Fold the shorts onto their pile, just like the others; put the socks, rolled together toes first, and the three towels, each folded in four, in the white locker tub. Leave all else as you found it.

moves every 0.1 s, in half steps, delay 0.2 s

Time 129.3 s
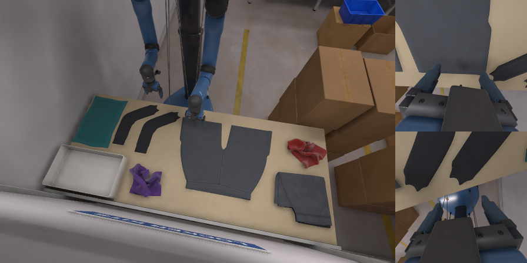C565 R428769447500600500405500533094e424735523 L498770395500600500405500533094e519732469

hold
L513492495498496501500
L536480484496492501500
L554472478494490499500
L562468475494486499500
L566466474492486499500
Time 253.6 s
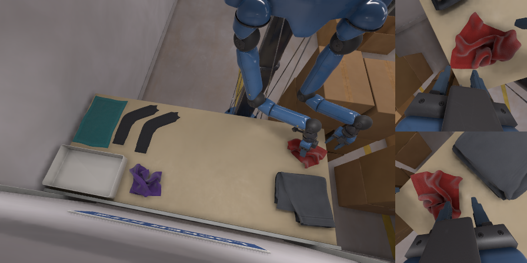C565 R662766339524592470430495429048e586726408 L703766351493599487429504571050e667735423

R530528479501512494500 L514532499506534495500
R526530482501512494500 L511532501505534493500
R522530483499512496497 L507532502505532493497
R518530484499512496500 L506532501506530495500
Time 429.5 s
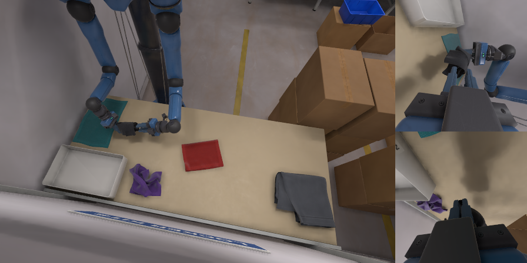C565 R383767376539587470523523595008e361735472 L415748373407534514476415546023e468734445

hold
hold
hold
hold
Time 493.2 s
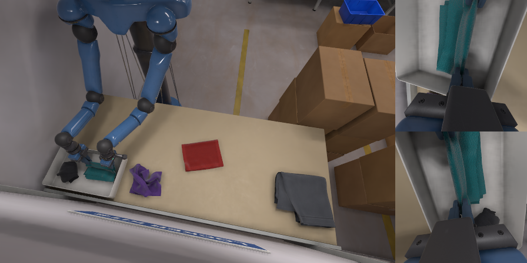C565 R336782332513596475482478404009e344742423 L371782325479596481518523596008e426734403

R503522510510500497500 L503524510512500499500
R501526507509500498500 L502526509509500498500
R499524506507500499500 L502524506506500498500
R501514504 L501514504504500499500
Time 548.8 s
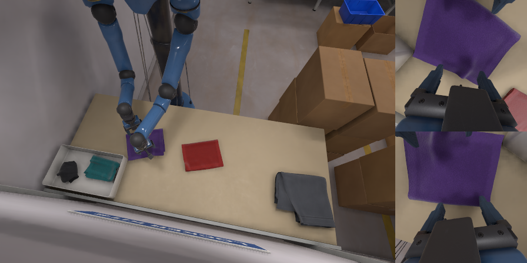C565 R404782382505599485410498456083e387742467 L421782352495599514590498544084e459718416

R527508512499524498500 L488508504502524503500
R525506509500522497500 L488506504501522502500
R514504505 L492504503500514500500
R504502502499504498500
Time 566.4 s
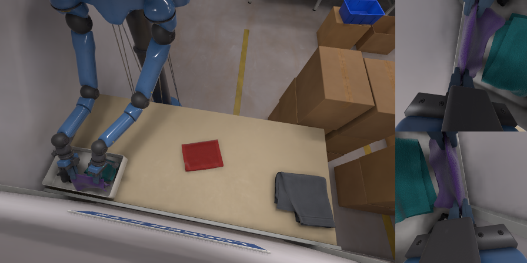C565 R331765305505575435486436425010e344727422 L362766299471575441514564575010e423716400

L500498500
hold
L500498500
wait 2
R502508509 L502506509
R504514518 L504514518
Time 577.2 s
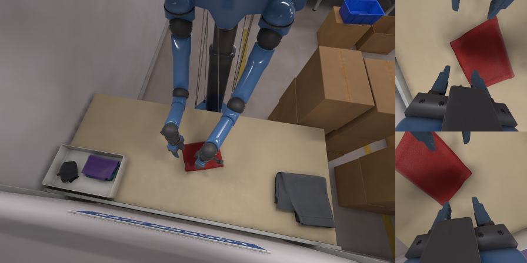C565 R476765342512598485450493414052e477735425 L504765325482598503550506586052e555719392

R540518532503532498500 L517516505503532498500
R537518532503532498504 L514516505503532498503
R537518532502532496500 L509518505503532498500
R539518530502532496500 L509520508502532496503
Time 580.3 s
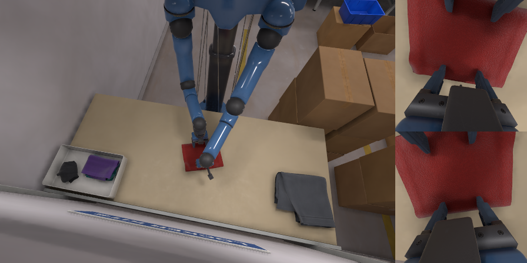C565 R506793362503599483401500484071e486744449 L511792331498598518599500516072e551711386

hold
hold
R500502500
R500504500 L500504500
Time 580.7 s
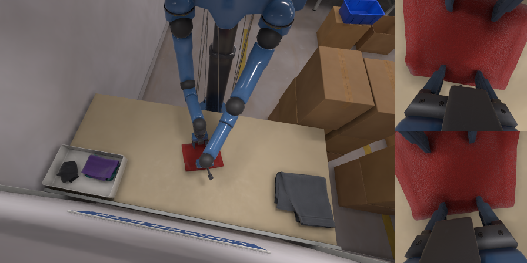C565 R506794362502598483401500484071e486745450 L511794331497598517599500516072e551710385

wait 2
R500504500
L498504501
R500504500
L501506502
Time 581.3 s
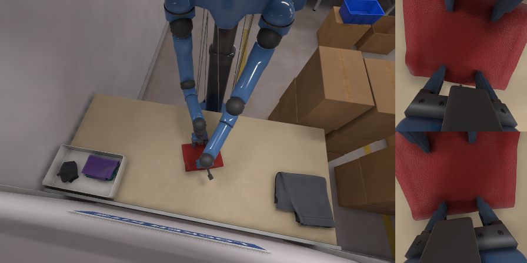C565 R506794362502598483401500484071e486745450 L511794331497598517599500516072e550709385

hold
R500506500
hold
R500504500
hold
R500504500500500500493 L498504501500500500493
hold
R500506500 L501506502500500500493
L501506502500500500493
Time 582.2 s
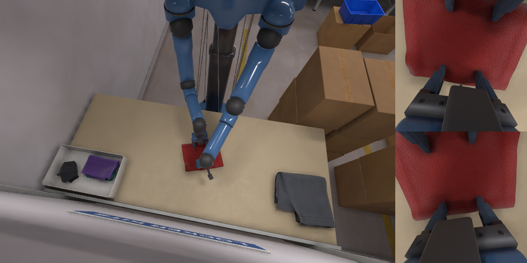C565 R506794362502598483401500484071e486745450 L511794331497599517599500516072e550709385

R500504500502500499495
L501506502502500499497
R499504498500500500500
hold
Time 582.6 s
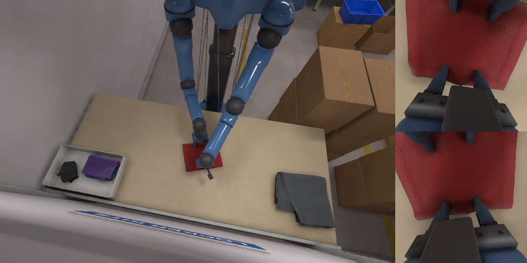C565 R506795362503599483401500484060e486745449 L511794331497599517599500516060e550709385

R500504500500500500493 L501506502500500500493
hold
R500506500500500500496 L501504502502500499497
hold
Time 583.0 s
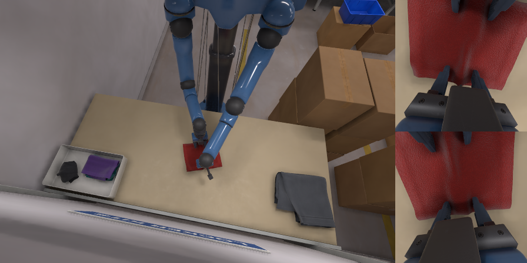C565 R506794362503598483401500484054e486745450 L511794331497599516599500516054e550710385

L501506502500500500497
hold
R500504500500500500493 L501504502502500499493
hold
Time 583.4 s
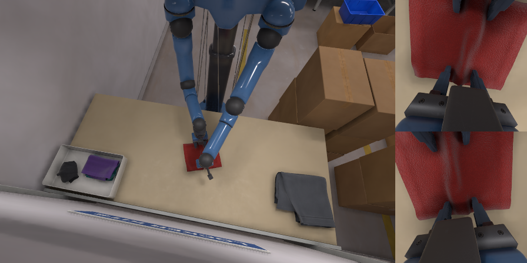C565 R506795362503598483401500484050e486745450 L511794331497599516599500516049e550710386

R499504498500500500496 L501506502501500502497
hold
hold
hold
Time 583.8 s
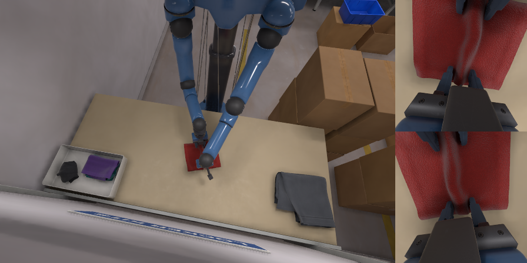C565 R506794362503598482401500484040e486745450 L511794331497599517599500516040e550709385

R500504500500500500493 L503506500502500499493
hold
R499504498502500499496 L501506502500500500497
hold
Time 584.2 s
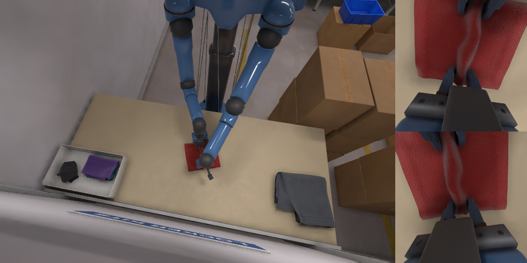C565 R506794362503598482401500484033e486745450 L511794331497598517599500516033e550709385

L503504500
hold
R500504500500500500493 L501506502502500499493
hold
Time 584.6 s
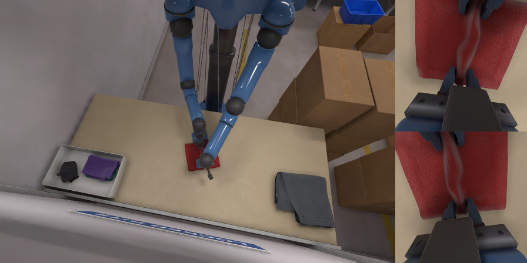C565 R506794362503598483401501484030e486745450 L511794331497599517599500516030e551710385

R500504500500500500496 L501506502500500500496
L503504500
hold
hold
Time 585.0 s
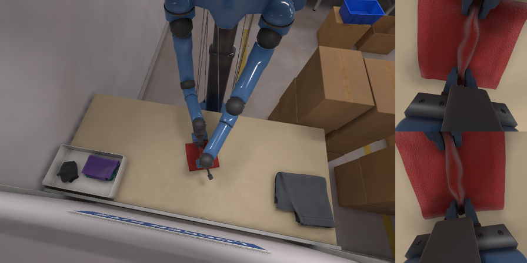C565 R506794362503598483401500484020e486745450 L511794331497598517599500516021e550709385

R500506500501500502493 L501506502500500497493
hold
R498504501500500500494 L502504499500500500494
hold
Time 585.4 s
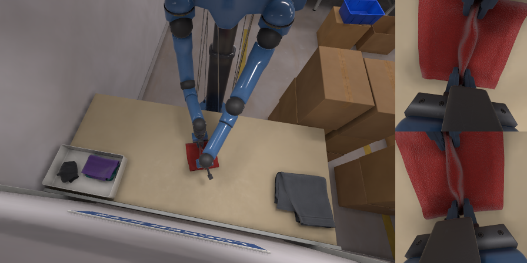C565 R506794362503598483401500484015e486745450 L511794331498599517599499516016e550709385

R500504500500500500495 L503504500500500500495
hold
R498506501
hold
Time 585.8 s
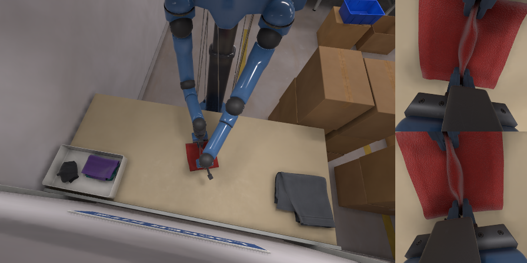C565 R506794362503598482401500484012e486745450 L511794331497599517599500516012e550710386

R500504500502500499495 L502506499500500500496
hold
R498506501
R498496501 L502496499
R498480501503500500500 L502480499
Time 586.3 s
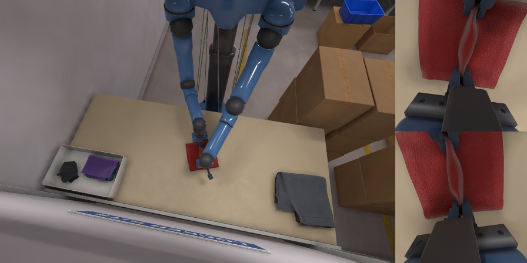C565 R506794362503598482401500484012e486745450 L511794331497599517599500516012e550709385

R499466498503498500500 L502466499500498500500
R497458500 L502456499
R497456500501496502500 L502454499500496500500
R496456498501494502500 L502454499500494500500
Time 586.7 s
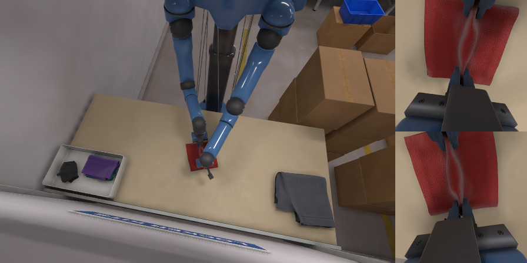C565 R505789362503599483401500483011e486744449 L511789330497598517599500517011e552713388

R493454495501492502500 L502452496500492500500
R491452492500488503500 L503452495500488503500
R487450490499484506500 L502452493499484506500
R482450486498480507500 L502452493499480508500
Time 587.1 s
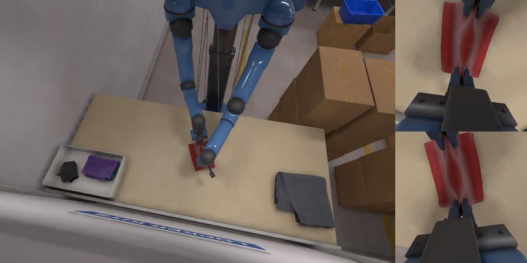C565 R504779361503599484402499478011e487744446 L511779330496599517598501521011e553715389

R478456482496478508500 L503454490499478508500
R477462480497478510500 L501460489496478508500
R477466477497476510500 L497466487496478508500
R475468474496476511500 L496470485497476510500
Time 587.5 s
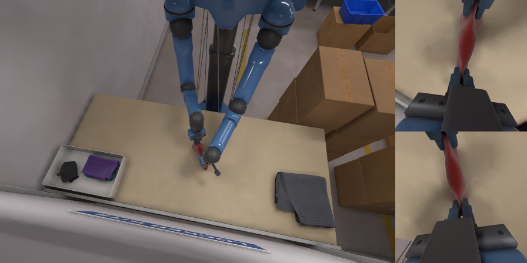C565 R500769357500598482407493464011e487742441 L512768328487598514593507536011e556718390

R471470469493476511500 L495472481495474509500
R470474468493474511500 L495474481493474511500
R467476465493474511500 L491474482493476511500
R468476462491474512500 L488476479493474511500
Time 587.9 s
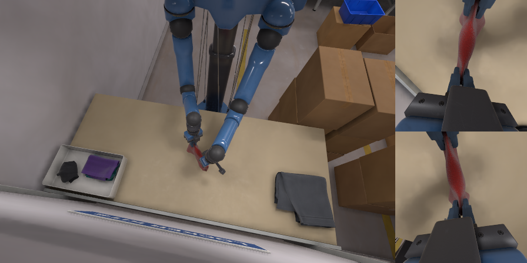C565 R494762351496597478416485448011e486740436 L511762324479597507584515552011e558719390

R466476460491474512500 L489478476490474510500
R465480459490474510500 L487480477490474510500
R467480457490474510500 L487480477490474510500
R467480457490476510500 L486480475490476510500
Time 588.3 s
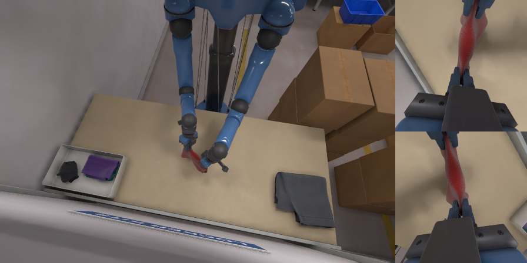C565 R486756341494595470431474432011e484738429 L508756319470595495569526568011e560721391

R470482458489478509500 L484482477489476509500
R470482458491478507500 L483482478489478509500
R470482458491478507500 L483484478489478506500
R468484456488478507500 L482484476489478506500
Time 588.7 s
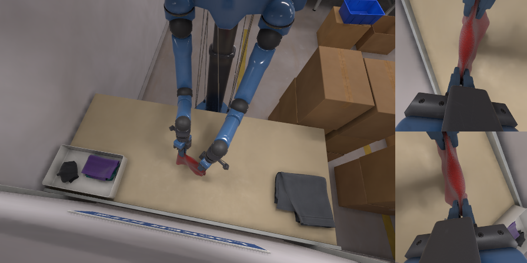C565 R479753333493593463444466424011e483736426 L505753314466592483556534576011e559721392

R471484457488478507500 L482484476489478506500
R471484457489480506500 L482484476489480506500
R472486458488480504500 L480484475489482506500
R472486458488482504500 L480486475489482506492
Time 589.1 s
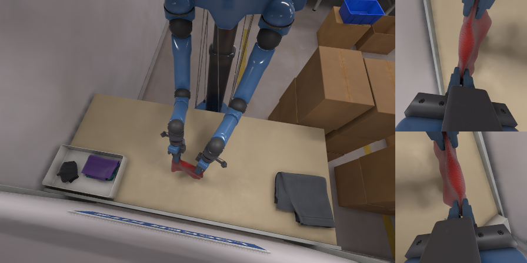C565 R473749323496589455459457419011e479733421 L501749309466589470541543581011e558721393

R472488458490482503500 L482488476488482504500
R474488460490482503500 L480490478488482504500
R473490463491484505500 L480490478490484503500
R475490461491486505500 L482490476490484503500
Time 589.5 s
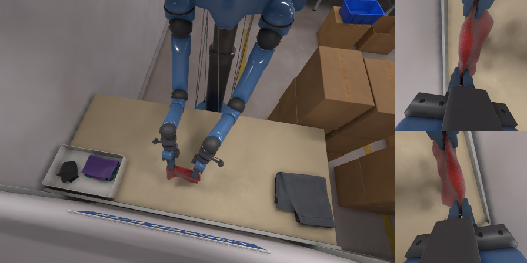C565 R466747312501585447473449418011e475729416 L496746303468585457527551581010e554720393

R476492463490486503500 L480492478490484503500
R477494464490486503500 L481492479491486502500
R483494475491490502500 L486494485494490502500
R493496491 L495496494
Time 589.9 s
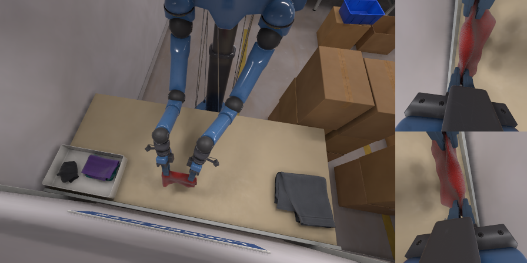C565 R461745305505582442482444419011e472726412 L492745298471581449518557580010e551718393

R499498498
hold
R501498502
L500500500
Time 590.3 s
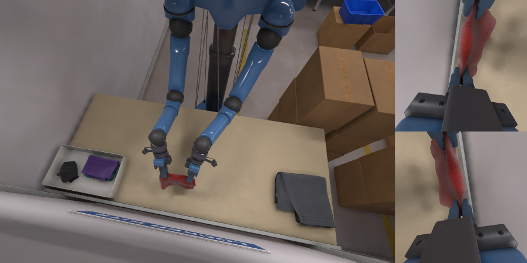C565 R459745302506580440485442420011e470725411 L490744296472580447516558580010e550716392

hold
hold
hold
hold
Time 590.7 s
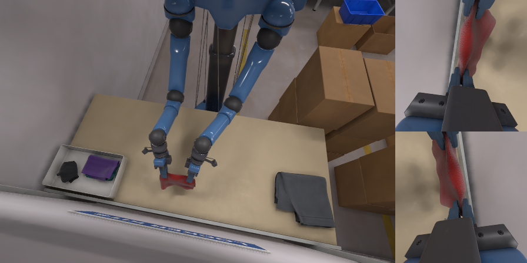C565 R459745302506580440485442420011e470725411 L490744296472580447516558580010e550716392

hold
hold
hold
hold
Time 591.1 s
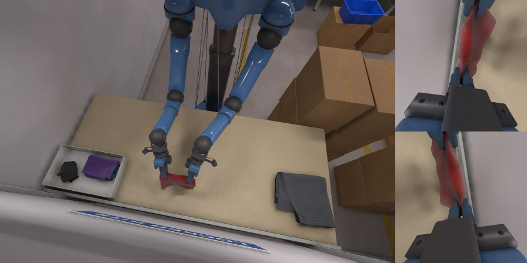C565 R459745302506580440485442420011e470725411 L490744296472580447516558580010e550716392

hold
hold
hold
hold
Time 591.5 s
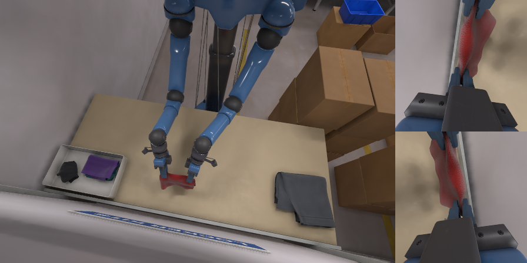C565 R459745302506580440485442420011e470725411 L490744296472580447516558580010e550716392

hold
hold
hold
hold
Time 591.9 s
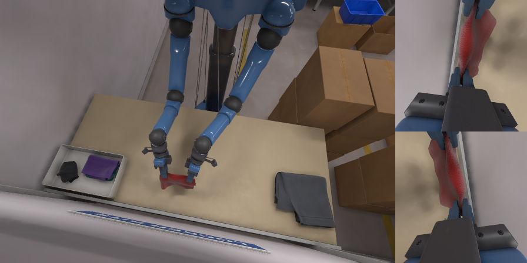C565 R459745302506580440485442420011e470725411 L490744296472580447516558580010e550716392

hold
hold
hold
hold
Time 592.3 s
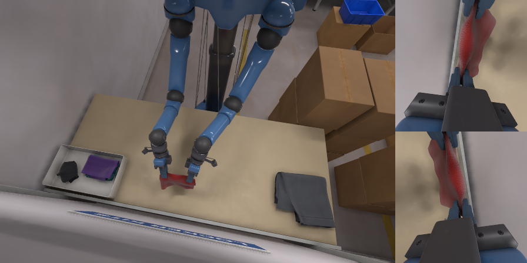C565 R459745302506580440485442420011e470725411 L490744296472580447516558580010e550716392

hold
hold
hold
hold
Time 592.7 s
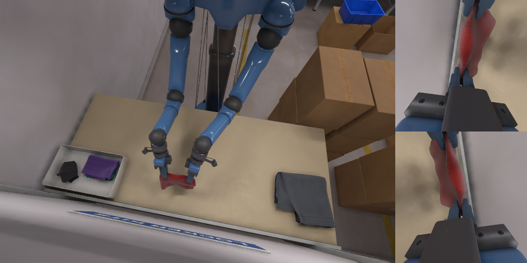C565 R459745302506580440485442420011e470725411 L490744296472580447516558580010e550716392

hold
B500497500
B501491500
B502483500
L496500501497498500500 B503475500
